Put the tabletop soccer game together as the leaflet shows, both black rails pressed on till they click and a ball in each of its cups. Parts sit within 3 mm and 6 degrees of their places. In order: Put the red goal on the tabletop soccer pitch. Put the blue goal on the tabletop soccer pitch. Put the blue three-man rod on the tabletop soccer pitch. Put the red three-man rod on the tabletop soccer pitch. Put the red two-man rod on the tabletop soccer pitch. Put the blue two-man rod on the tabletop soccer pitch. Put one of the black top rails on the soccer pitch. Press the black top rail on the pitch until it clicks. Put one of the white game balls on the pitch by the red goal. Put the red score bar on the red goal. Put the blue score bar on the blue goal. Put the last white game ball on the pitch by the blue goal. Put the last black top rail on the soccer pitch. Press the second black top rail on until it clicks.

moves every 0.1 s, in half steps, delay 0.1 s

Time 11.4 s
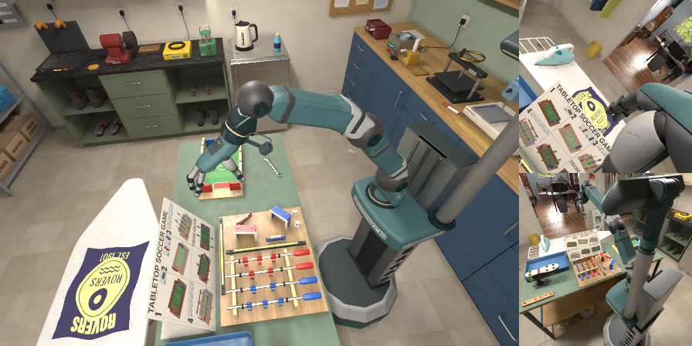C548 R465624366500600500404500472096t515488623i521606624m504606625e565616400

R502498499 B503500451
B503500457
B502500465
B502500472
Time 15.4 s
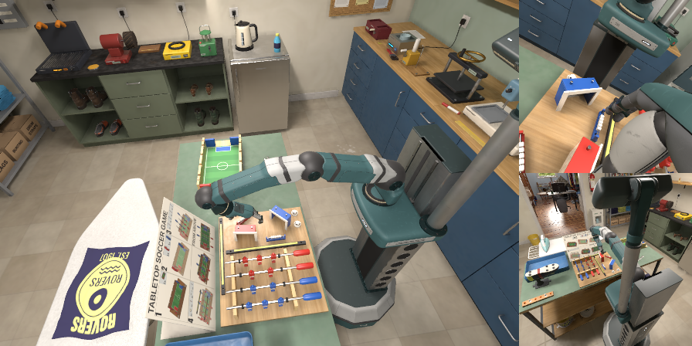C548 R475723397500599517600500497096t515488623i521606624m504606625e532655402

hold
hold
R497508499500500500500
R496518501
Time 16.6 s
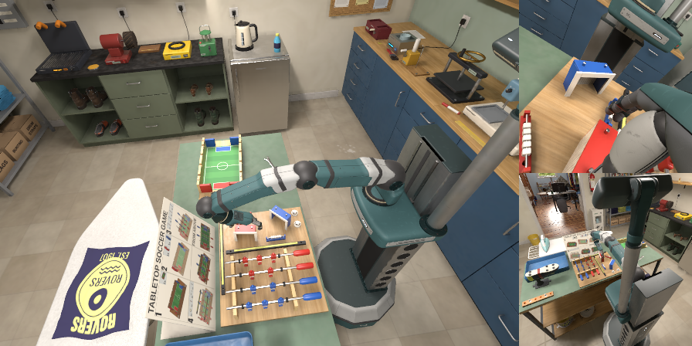C548 R473737397501599516600500497096t515488623i521606624m504606625e529665402

R500512500
hold
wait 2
Rt500505501i500495501m500495500
hold
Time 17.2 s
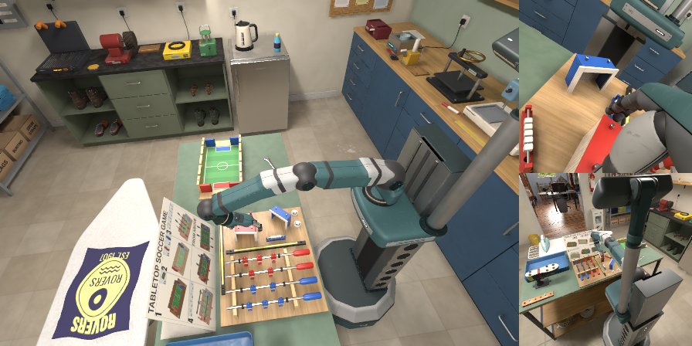C548 R473739397501599516600500497096t515488623i521605624m504606625e529666401

Rt500505501i500493501m500495500
Rt500506500i500495500m500495500
Rt500506500i500495500m500495500
Rt500505500i500496500m500495500
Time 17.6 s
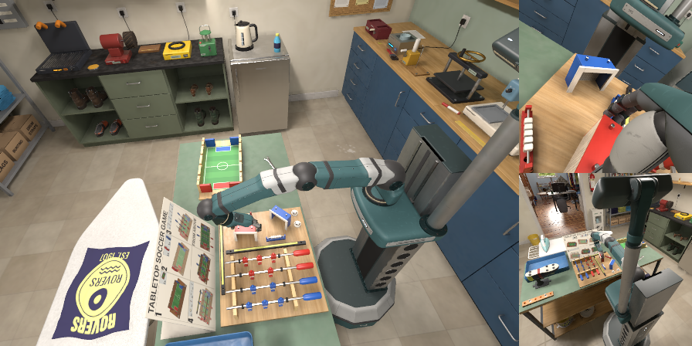C548 R473739397501599516600500497086t515496624i521597626m504599625e529666401

Rt499500500i500501500m500495500
Rt500499500i500501500m500495500
Rt500507501i500497500m500499500
Rt501516501i500491501m500498500
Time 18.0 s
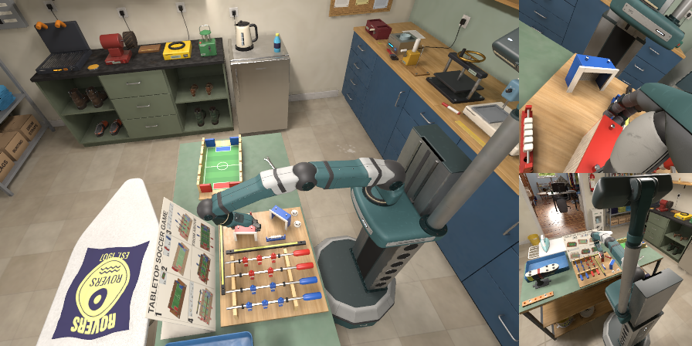C548 R473739397501599516600500497085t515496624i521597625m504595625e529666401

Rt501523501i500487501m500496500
Rm500493500
R500492500i499486501m500492500
R500478500
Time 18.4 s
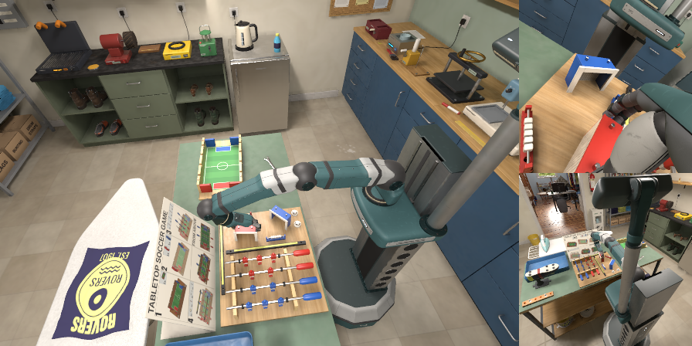C548 R473739397501599516600500497081t515500624i521595625m504596625e529666401

R502460506501502502500
R505444518503508505500t500520500i500486501
R514446541508520509500
R525460568513534513500
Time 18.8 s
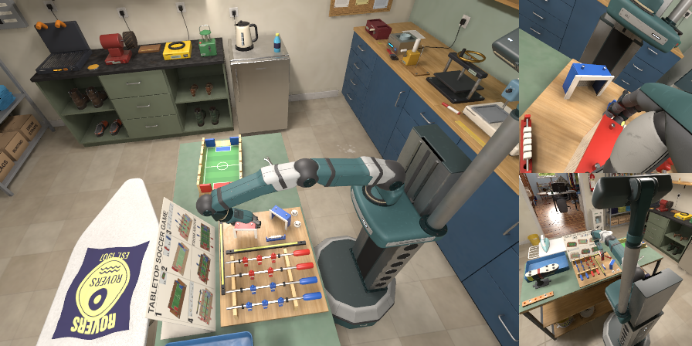C548 R474730399499598518600502493081t515500624i521595625m504596625e532656404

R531474588517544515500
R533480591518548516500
R533482591518550516500
R531484588517550515500
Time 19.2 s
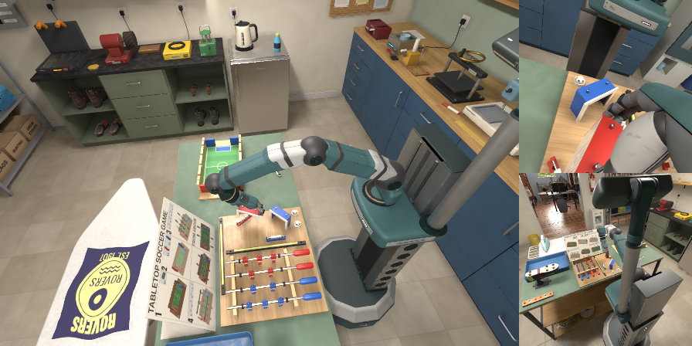C548 R480725417496595530592516464081t515500624i521595625m504596625e539640414

R530484586516550513500
R527484586516550513500
R529482585516550513500
R529484585515550511500
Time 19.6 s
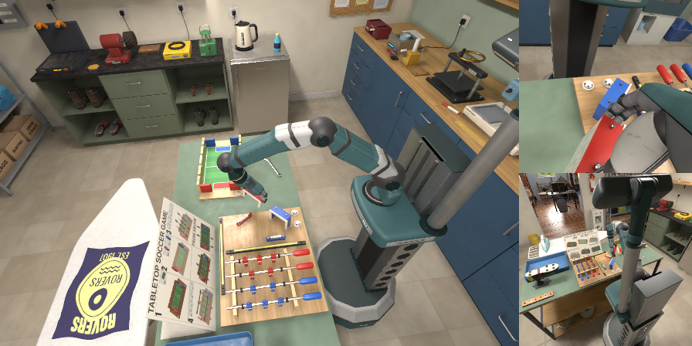C548 R486722436499590543572530437081t515500624i521595625m504596625e545631423

R528484583515552511500
R525484582515552511500
R524484581515550511500
R525484582514550510500
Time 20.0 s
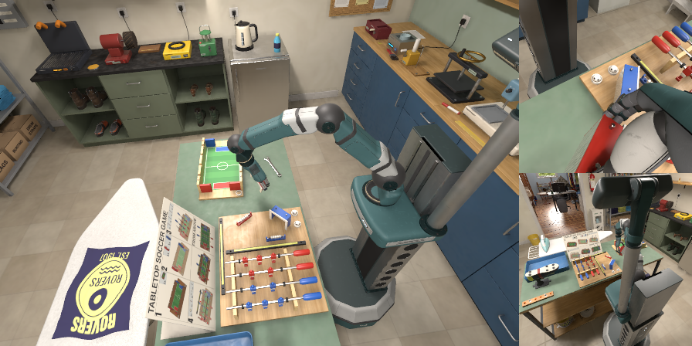C548 R492718454509586551542543420081t515500624i521595625m504596625e552626432

R525484582514552510500
R525486582514552510500
R525486582512552511500
R524484581511552509500
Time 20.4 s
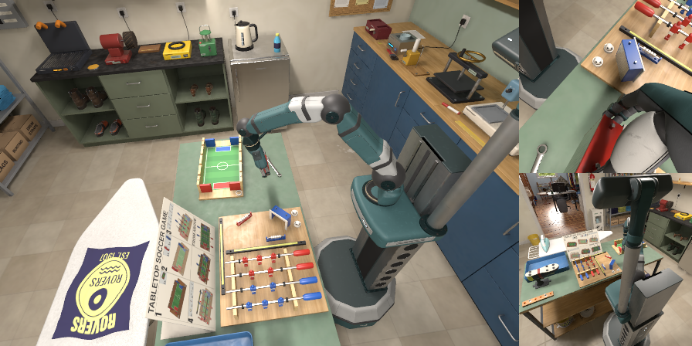C548 R498715471523582553508552415081t515500624i521595625m504596625e557623439

R525484582511552509500
R525484582511552509500
R523484584511552509500
R523484584511552509500
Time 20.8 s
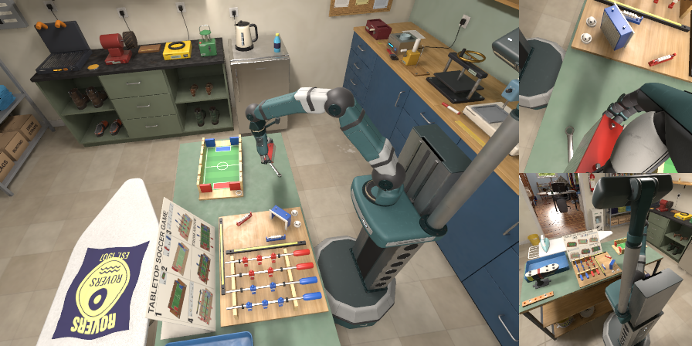C548 R504712489537580548473559423081t515500624i521595625m504596625e561622446

R524484585512550511500
R525484587511552512500
R525484582510548510500
R522488572508542509500
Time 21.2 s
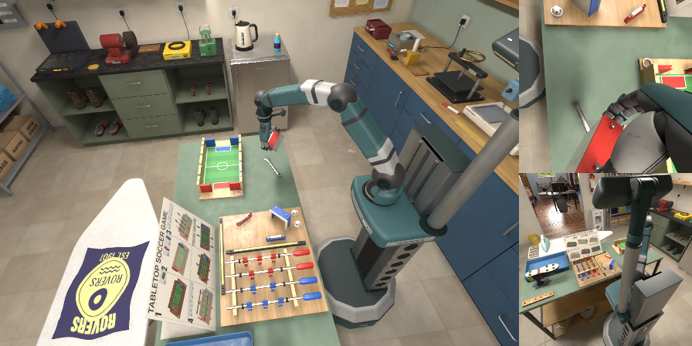C548 R509709506547579539444561444081t515500624i521595625m504596625e565623453

R515490550506530505500
R509494523
R502498506501504502500
Rt502520500i499486501
